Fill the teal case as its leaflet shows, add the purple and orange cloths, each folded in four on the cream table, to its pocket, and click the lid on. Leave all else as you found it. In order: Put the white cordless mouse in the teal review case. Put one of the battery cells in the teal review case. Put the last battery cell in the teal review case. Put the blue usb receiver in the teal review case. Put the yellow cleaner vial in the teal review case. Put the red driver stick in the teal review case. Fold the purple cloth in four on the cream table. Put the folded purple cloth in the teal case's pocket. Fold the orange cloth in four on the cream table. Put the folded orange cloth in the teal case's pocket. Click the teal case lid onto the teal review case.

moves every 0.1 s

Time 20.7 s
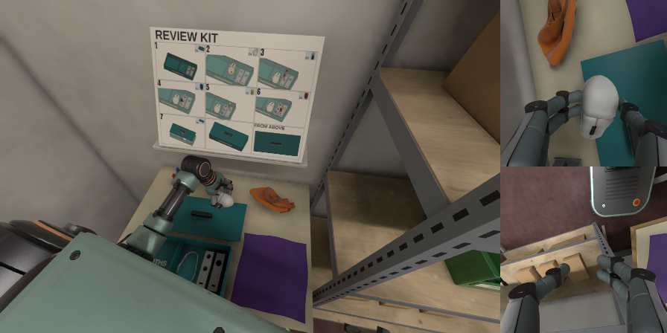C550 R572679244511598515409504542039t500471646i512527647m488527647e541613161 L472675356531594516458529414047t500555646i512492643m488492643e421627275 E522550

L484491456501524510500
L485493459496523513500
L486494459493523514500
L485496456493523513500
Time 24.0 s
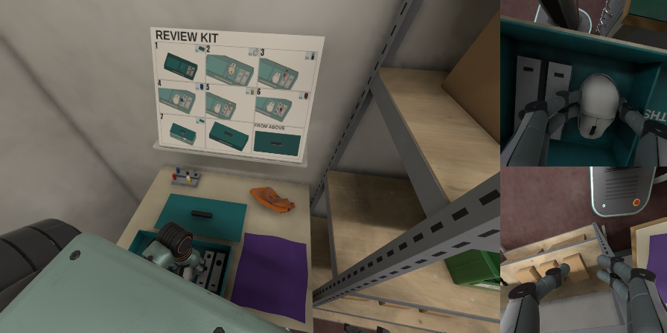C550 R572679245511598515409504542039t500471646i512527647m488527647e541613161 L446691292499599489400500503047t500555646i512492643m488492643e407619230 E522550

hold
hold
Lt500501501i500492501m500493500
Lt500509499i500492500m500494499
Lt500511499i500492500m500494499
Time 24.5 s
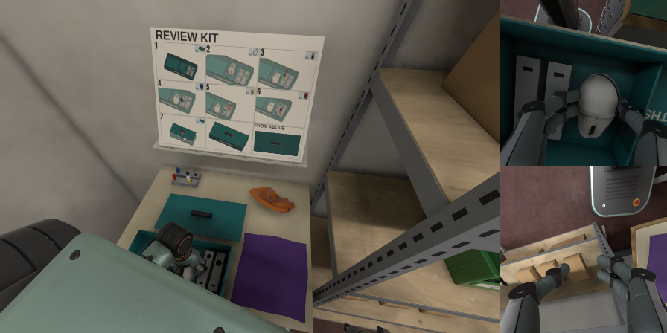C550 R572679245511598515409504542039t500471646i512527647m488527647e541613161 L446691292500599489400500503053t500557646i512487643m488488642e408619230 E522550

Lt500510498i500493501m500494500
Lt500499500i500498503m500498503
Lt500494501i500503502m500502502
Lt500493501i500506502m500504502
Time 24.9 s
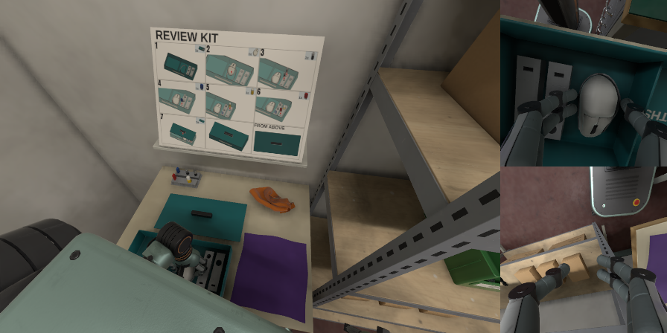C550 R572679245511598515409504542039t500471646i512527647m488527647e541613161 L446691292500599489400500503062t500562645i512483645m488484644e408619230 E522550

Li500506501m500502502
Li500501501m500500502
Lt500499500i500499501
Lt500499500
hold
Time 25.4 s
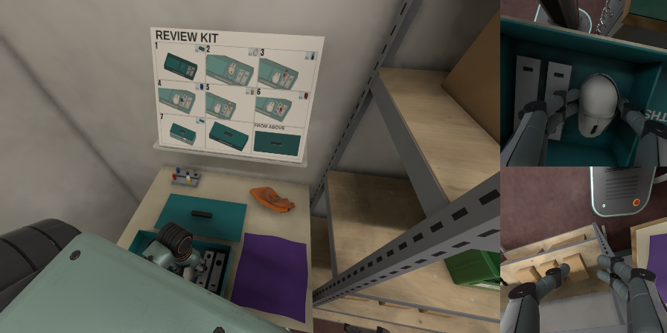C550 R572679245511598515409504542039t500471646i512527647m488527647e541613161 L446691292499599489400500503055t500558646i512486647m488485646e408619230 E522550

L500498500t500489500i500496500m500497500
L500487500t500481500
L500474500t500483500
L500464503501500500500t500499500i500501500m500501500
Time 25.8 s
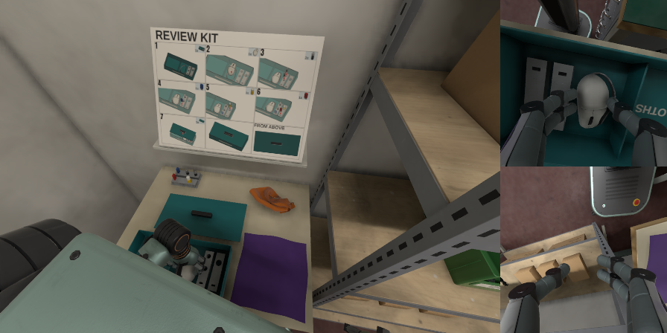C550 R572679245511598515409504542039t500471646i512527647m488527647e541613161 L446684292500599489400500503041t500541646i512483647m488483646e405618231 E522550

L499460508t500494499i500506498m500506498
L496466525503499500500t500485498i500512496m500512496
L493476542505499500500t500492500i500498501m500498501
L491487553507499500500t500489501i500494502
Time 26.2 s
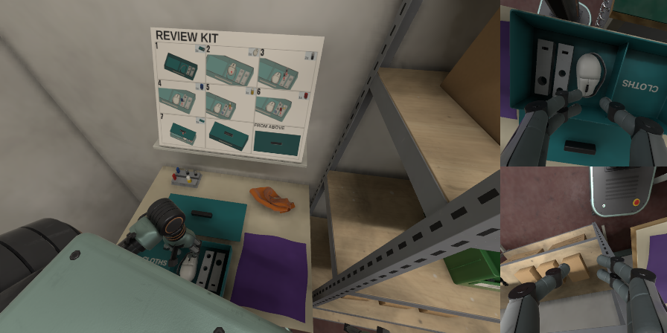C550 R572679245511598515409504542039t500471646i512527647m488527647e541613161 L444672304500600495400500502028t500533645i512488645m488488645e393614244 E522550

L491494555508499500500t500489501
L491498554510499500500t500488500
L492500554511499500500t500496499i500502499m500502499
L492502553512500500500t500490496i500509497m500509497
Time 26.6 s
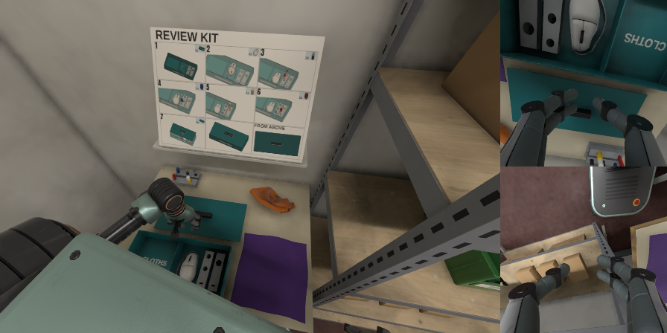C550 R572679244511598515409504542039t500471646i512527647m488527647e541613161 L440672327500600508400500501021t500522645i512484646m488484646e390612259 E522550

L491503554512500500500t500497499i500501499m500501499
L491503554512499500500t500491498i500504499m500504499
L491502554512499500500t500501502i500494502m500494502
L491502555512499500500
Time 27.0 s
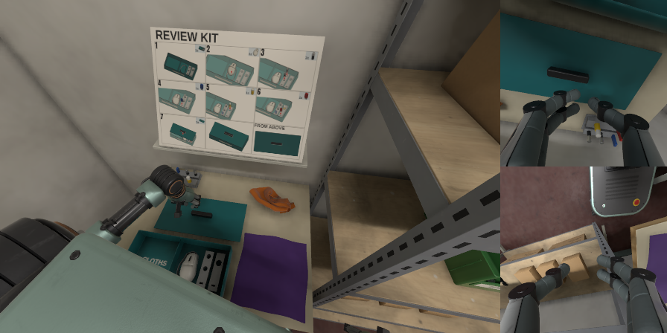C550 R572679244511598515409504542039t500471646i512527647m488527647e541613161 L436673350500597525400500500013t500516644i512486646m488486646e393614267 E522550

L491502555512499500500
L492502553511499500500
L492503552510499501500
L492505551508499501500
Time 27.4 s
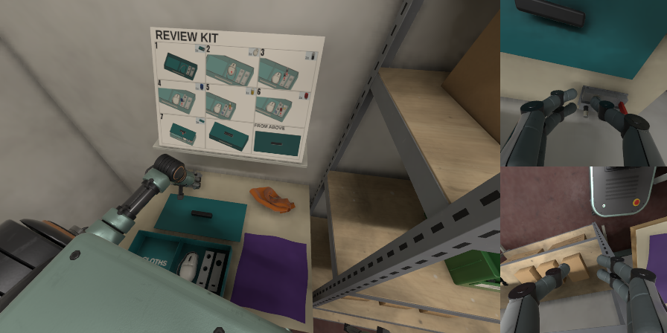C550 R572679244511598515409504542039t500471646i512527647m488527647e541613161 L433674373499593538400500499019t500518645i512482647m488482647e400617276 E522550

L493508549505500500500
L493510548502500500500
L494512544499500500500
L495510535498500500500
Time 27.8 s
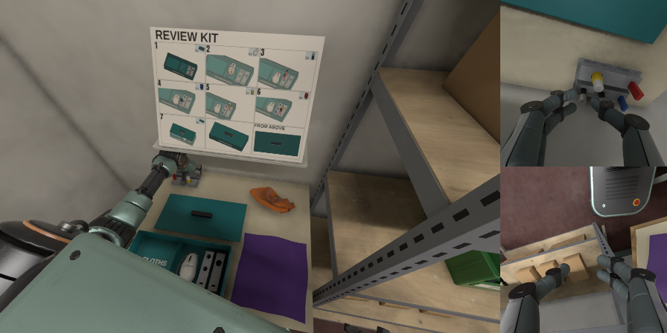C550 R572679244511598515409504542039t500471646i512527647m488527647e541613161 L430679392500592539400500499019t500518645i512482647m488482647e412618290 E522550

L496508526498500500500
L498504513
hold
hold
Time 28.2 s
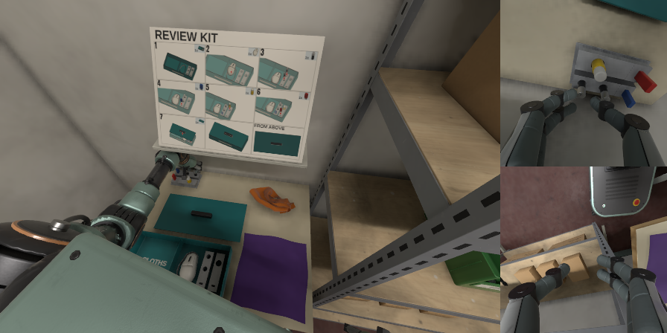C550 R572679244511598515409504542039t500471646i512527647m488527647e540613161 L429681397500593538400500499019t500518645i512482647m488482647e417616297 E522550

hold
hold
hold
hold
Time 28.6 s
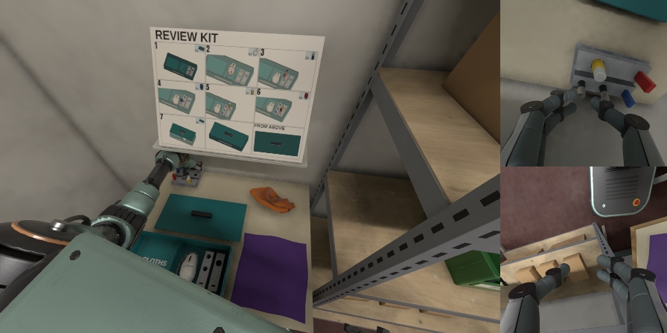C550 R572679244511598515409504542039t500471646i512527647m488527647e541613161 L429681397499593538400500498019t500518645i512482647m488482647e417616297 E522550

hold
L500498498
hold
L500498498
hold
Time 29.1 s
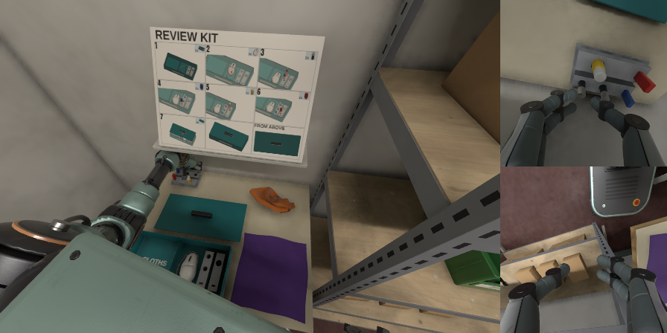C550 R572679244511598515409504542039t500471646i512527647m488527647e541613161 L429681397500593538400500499019t500518645i512482647m488482647e417616297 E522550

hold
L500506499
L500513499
L501515499
